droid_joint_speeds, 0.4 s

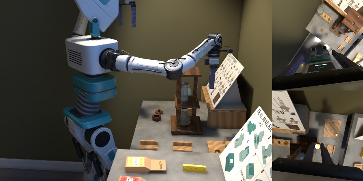R joints 77 62 -50 68 72 -114 -133, 485 -524 1040, 0 0 -100, -73 -68 0, 27. L joints 156 5 -104 66 -26 110 -115, 303 4 1351, 0 0 -100, 0 -100 0, 128. Torso joints 380. Base. Camera -721 -1444 1555, 56 75 -34, 79 -61 -3

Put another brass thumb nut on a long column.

[1.09, -0.32, -1.12, -0.32, 0.53, -0.03, -0.74, 0.85, 0.00, 0.01, 0.00, 0.04, 0.00, -0.03, 0.01, 0.00, 0.008, 0.000, 0.000, 0.000]
